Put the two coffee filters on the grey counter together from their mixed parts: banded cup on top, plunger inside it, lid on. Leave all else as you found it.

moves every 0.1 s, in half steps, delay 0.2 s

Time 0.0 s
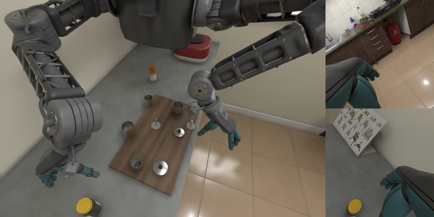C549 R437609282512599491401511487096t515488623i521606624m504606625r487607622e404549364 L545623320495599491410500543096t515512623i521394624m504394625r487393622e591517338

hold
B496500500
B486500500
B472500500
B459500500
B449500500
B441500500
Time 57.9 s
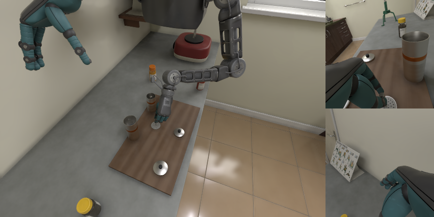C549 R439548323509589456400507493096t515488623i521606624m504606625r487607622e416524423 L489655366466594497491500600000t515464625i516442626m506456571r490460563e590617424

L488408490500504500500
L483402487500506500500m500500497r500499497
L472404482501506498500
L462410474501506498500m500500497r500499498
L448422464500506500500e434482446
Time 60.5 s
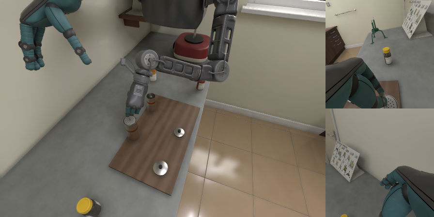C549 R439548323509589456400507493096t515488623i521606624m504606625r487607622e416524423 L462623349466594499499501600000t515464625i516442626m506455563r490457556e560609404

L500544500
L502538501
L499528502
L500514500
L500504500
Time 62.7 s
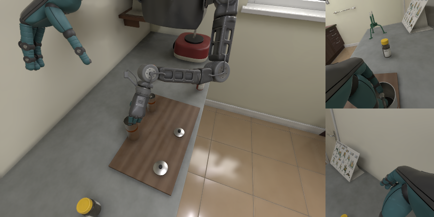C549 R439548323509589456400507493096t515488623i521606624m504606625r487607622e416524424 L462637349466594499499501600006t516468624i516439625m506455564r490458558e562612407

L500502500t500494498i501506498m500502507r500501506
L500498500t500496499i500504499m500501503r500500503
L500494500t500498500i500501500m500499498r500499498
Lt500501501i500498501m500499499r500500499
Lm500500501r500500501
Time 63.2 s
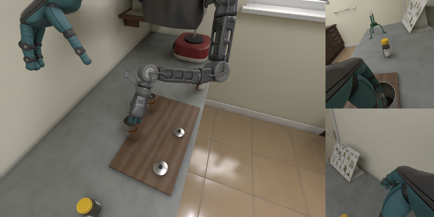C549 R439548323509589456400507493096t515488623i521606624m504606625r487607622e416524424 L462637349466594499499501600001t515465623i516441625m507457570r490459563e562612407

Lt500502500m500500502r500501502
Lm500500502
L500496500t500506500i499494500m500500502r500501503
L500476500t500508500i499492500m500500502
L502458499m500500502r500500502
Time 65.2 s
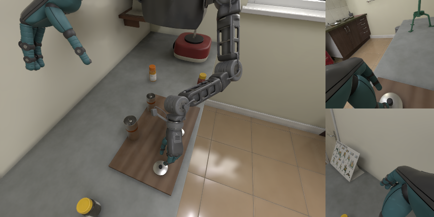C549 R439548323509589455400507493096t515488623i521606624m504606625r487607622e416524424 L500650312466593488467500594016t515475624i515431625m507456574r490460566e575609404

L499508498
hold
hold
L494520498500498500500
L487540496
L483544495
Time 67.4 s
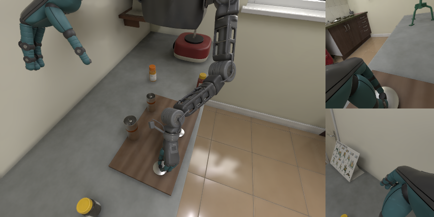C549 R439548323509589456400507493096t515488623i521606624m504606625r487607622e416524424 L497663309466593488466500594005t515469625i516441626m507456574r490460566e568610404

L499478502m500500497r500500497
L498454501499502502500t502486496i502513496m500500497r500500497
L491430510499506502500m500500497r500500497e522490490
L483418522500510500500m500500497r500500497
L473416536501514498500
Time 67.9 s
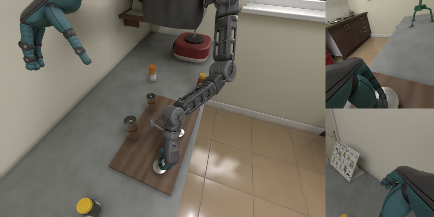C549 R439548323509589456400507493096t515488623i521606624m504606625r487607622e416524424 L497659310466593488466500594004t515468624i516443625m507456570r490460562e570609404

L463422548502516501500m500500497r500499497
L457430556502518501500
L453436562500520500500
L448444566500520500500i501513495m500500497r500499499
L447450570500518500500e490498497
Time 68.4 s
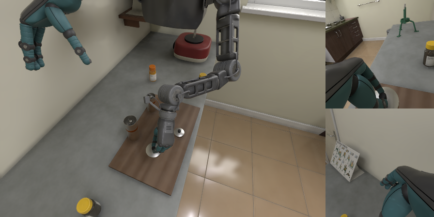C549 R439548323509589456400507493096t515488623i521606624m504606625r487607622e416524424 L489638320465593492478500598003t515468624i517443626m507456566r490459558e573608403

L444458571500516500500e486500498
L444466571500516500500m500499499r500499499e479504500
L447478568502514501500e476506505
L456490558502510501500e479506509
L468506541
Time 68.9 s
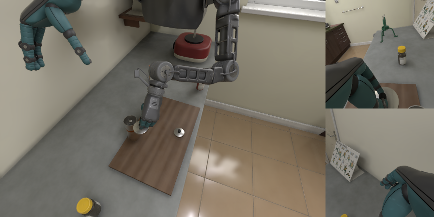C549 R439548323509589456400507493096t515488623i521606624m504606625r487607622e416524423 L475625339464593497494501600004t515468624i516443626m507456563r490458557e570608403

L480518526500502500500
L490514514
hold
hold
hold
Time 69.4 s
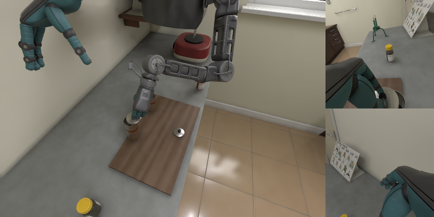C549 R439548323509589456400507493096t515488623i521606624m504606625r487607622e416524423 L467626349464593500499500600004t515468624i516443626m507455563r490457556e566610405

L498502499
L494504498
L490504499
L490504499498500499500
L490504499
L490504499
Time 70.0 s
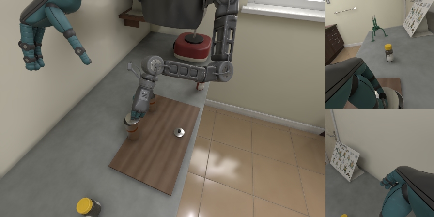C549 R439548323509589456400507493096t515488623i521606624m504606625r487607622e416524423 L466627349464593500499500600004t515468624i516443626m507455563r490457556e565610405

L487504501
L487504501498500501500
L492506500
L498510499
L500510500
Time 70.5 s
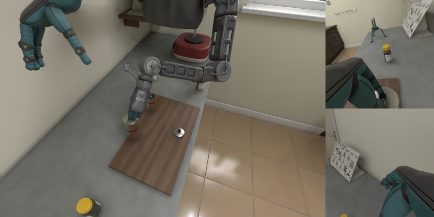C549 R439548323509589456400507493096t515488623i521606624m504606625r487607622e416524423 L463628349464593498499502600004t515468624i516443626m507455563r490457556e563610405

L500512500
L500512500
L500512500
L500510500t503486496
hold
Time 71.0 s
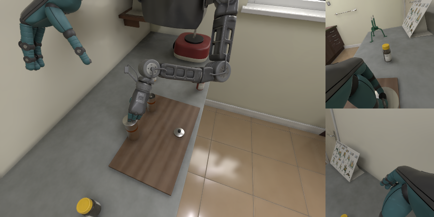C549 R439548323509589456400507493096t515488623i521606624m504606625r487607622e416524423 L463631349464593498499502600004t515468624i516443626m507455563r490457556e563611406

hold
L500502500t502488496i502511496
Lt501494499i501505499
L500500500t500501500i500499500
Lt500503500i500498500
Lt500504500i499496500
L500496500t500509499i499489499m500500502r500501503
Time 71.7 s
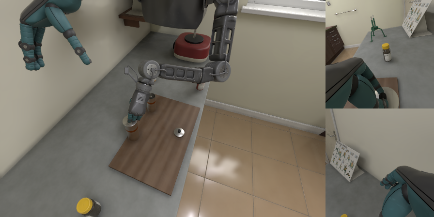C549 R439548323509589456400507493096t515488623i521606624m504606625r487607622e416524423 L462631349464593498499502600006t516469625i516442626m507455563r490457556e563611406

L502480501t500507500m500501507r500502506
L506466502t499502500i499493500m500501505r500503507
L524468503501498498500i500498500m499501507r500501506
L546482505501494498500m499500505r500500504e536500498
L572498510502490499500i500501500m500500505
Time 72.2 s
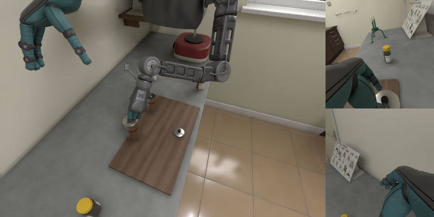C549 R439548323509589456400507493096t515488623i521606624m504606625r487607622e416524423 L463627349464593498499502600018t515477624i515430625m507456568r490460562e563611406

L588510513502488499500m500500502
L596522513501486498500m500500502r500500501
L596528513501484498500
L594532512503484497500e577502535
L592536512503482497500e576496534
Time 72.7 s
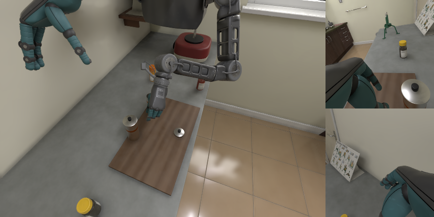C549 R439548323509589456400507493096t515488623i521606624m504606625r487607622e416524424 L485629351465594495489501599017t515475624i515431626m506457574r490460566e578612410

L592542512501482496500
L590546513501484498500
L586550512501486498500
L581552509503486497500
L565554506502488499500
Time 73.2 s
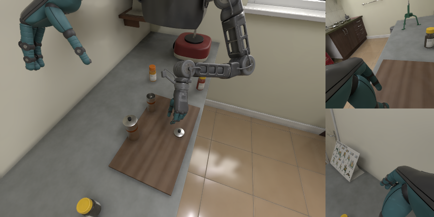C549 R439548323509589456400507493096t515488623i521606624m504606625r487607622e416524424 L509639355468594491474500596017t515475624i515431626m506457574r490460566e598612420

L548554505501490498500e535488524
L529550502
L511540499
L502522499
L500508500
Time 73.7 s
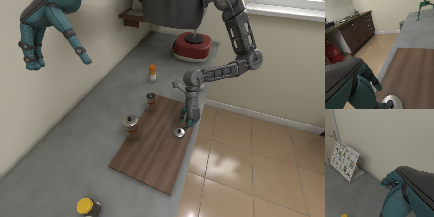C549 R439548323509589456400507493096t515488623i521606624m504606625r487607622e416524424 L523653356470595489466500594017t515475624i515431626m506457574r490460566e609609428

hold
hold
hold
hold
L494520500
L486540498
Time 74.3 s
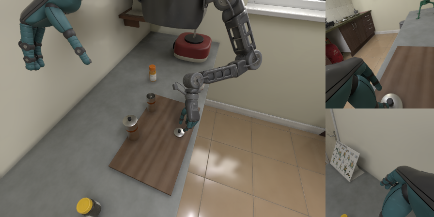C549 R439548323509589456400507493096t515488623i521606624m504606625r487607622e416524423 L523655355471595489466500594017t515475624i515431626m506457574r490460566e609609429

L484544498
L488534497
L495520496
hold
hold
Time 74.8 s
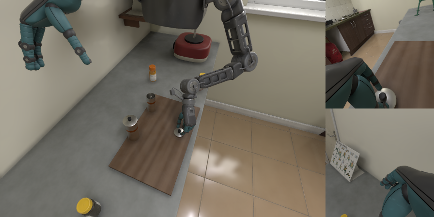C549 R439548323509589456400507493096t515488623i521606624m504606625r487607622e416524423 L520663355471595490466500594017t515475624i515431626m506457574r490460566e605612430

hold
Lt500495500i500506500
hold
Lt500495500i500506500
Lt500495500i501506500
Lt500496500i501506500
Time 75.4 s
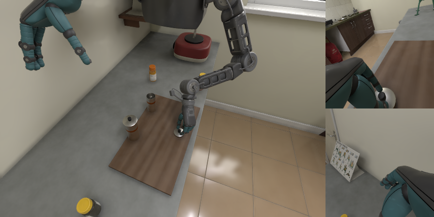C549 R439548323509589456400507493096t515488623i521606624m504606625r487607622e416524423 L520663355471595489466500594010t515471624i515436626m506457574r490460566e604612430

Lt500495500i501506500
Lt500499499i500502499
Lt501494498i501506498m500500499r500500499
Lt501489496i502511496m500500497r500500497
Lt501486496i502513496
L500486500t501487496m500500497r500500497
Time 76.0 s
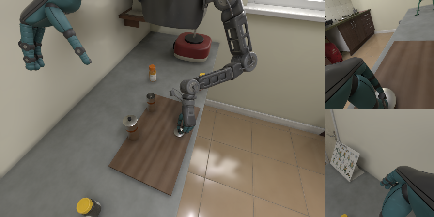C549 R439548323509589456400507493096t515488623i521606624m504606625r487607622e416524423 L520663355471595489466500594004t515468624i516441626m506456574r490460566e604612430

L499462502500502500500m500500497r500500497
L491436510500508500500m500500497e515486485
L478420525500514500500m500500497r500500497e514486481
L463418543500520500500e505492483
L450426559500524500500m500500497r500499497e495498488
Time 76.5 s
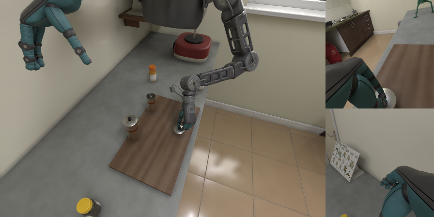C549 R439548323509589456400507493096t515488623i521606624m504606625r487607622e416524423 L519656356470595490468500595003t515467624i516442626m506456569r490460561e606611429

L441438568500526500500e484504491
L435448573502526501500e476510491
L432458576502526501500m500500497r500499498
L432466578500526500500
L435474575500522500500
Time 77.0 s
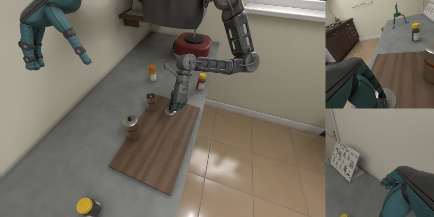C549 R439548323509589456400507493096t515488623i521606624m504606625r487607622e416524423 L506638372469595497489500599003t515467624i516442626m506456566r490459558e604611425

L440482570500518500500i502513495m500499499r500499499
L451492557499514502500e462516502
L463504541e474512503
L478508525502502501500
L490506512
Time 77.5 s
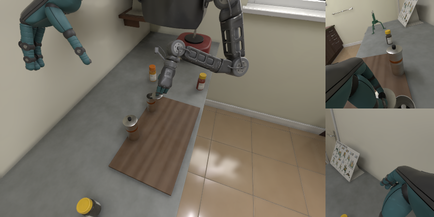C549 R439548323509589456400507493096t515488623i521606624m504606625r487607622e416524423 L490632391469595502507500600003t515467624i516442625m506455563r490457555e593616426

hold
hold
hold
L498500499
L494502500
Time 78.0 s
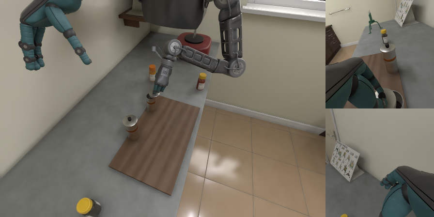C549 R439548323509589456400507493096t515488623i521606624m504606625r487607622e416524424 L487633394469595503508500600003t515467624i516442625m506455563r490457555e590617426

L489504501498500499500
L487504501
L489504501
L489504501
L489504501498500499500
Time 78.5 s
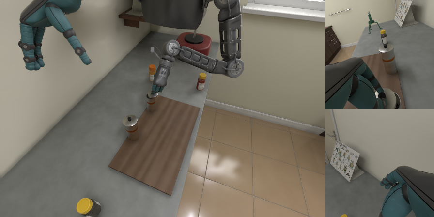C549 R439548323509589456400507493096t515488623i521606624m504606625r487607622e416524424 L485634394469595502508500600003t515467624i516442625m506455563r490457555e589618426

L489504501
L491506502
L496508501
L498512499
L500512500
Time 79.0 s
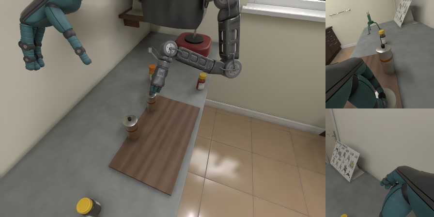C549 R439548323509589456400507493096t515488623i521606624m504606625r487607622e416524424 L482635394469595501508501600003t515467624i516442625m506455563r490457555e586619427

L500512500
L500512500
L500510500
L500506500
hold
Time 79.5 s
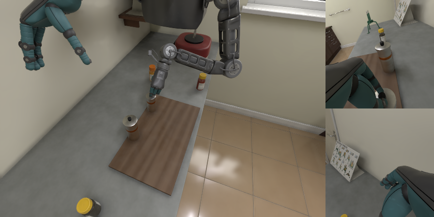C549 R439548323509589456400507493096t515488623i521606624m504606625r487607622e416524424 L482638394469595501508501600003t515467624i516442625m506455563r490457555e587619428

hold
L502502501t501491498i501508497
L502500501t500498499i500502499
Lt500501500i500499500
L500500500t500503500i500497500
L500498500t500505500i500494500m500500501r500500501
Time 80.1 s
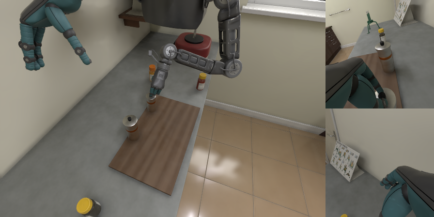C549 R439548323509589456400507493096t515488623i521606624m504606625r487607622e416524424 L482638394469595501508501600005t515468624i516441625m506455563r490457555e587619428

L500494500t500519500i499480500m500499503r500502505
L500478500t500515500i499483500m500501506r500503506
L500458500m500500506r500503507
L498432499m500500506r500501506e477498477
L498414499m500501505e465496469
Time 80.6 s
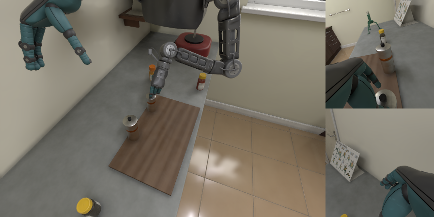C549 R439548323509589456400507493096t515488623i521606624m504606625r487607622e416524424 L482635394469595501508501600030t515484624i515423625m507455567r490459560e586619427

L501412498m500501504
L500422500
L500438500r500500501
L500454500
L500476500
